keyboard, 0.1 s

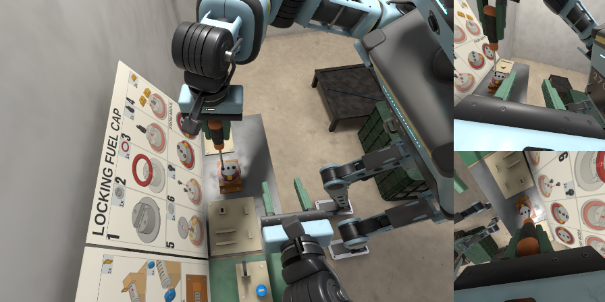R -51 444 318, 0 100 0, -100 0 8, 29. L 76 478 203, -10 25 96, 99 -1 10, 54. Base. Camera 649, -6 85 52, 100 7 0

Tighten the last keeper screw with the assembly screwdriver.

R> f1 q12 x29
